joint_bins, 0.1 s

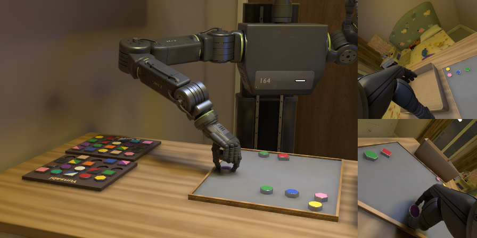R joints 86 68 -103 106 101 -40 -28, 488 -242 22, 0 0 -100, 53 85 0, 17, tips 13 18 104, 13 60 105, 5 36 62, -8 34 55, -18 32 50. L joints 146 24 -116 95 106 -71 65, 510 55 373, 0 0 -100, -100 0 0, 81, tips 13 10 103, 18 -89 104, 3 -90 105, -11 -90 102, -24 -88 86. Torso joints 619. Base. Camera 1631 -426 415, -97 5 -23, 5 100 1

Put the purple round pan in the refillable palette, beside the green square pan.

128 128 128 128 128 128 128 42 128 130 128 128 126 128 128 128 128 128 128 128 128 128 128 128 128 128 128 128 128 128 255 128 128 128 128 128 128 128 128 128 128 128 128 128 128 128 128 128 128 128
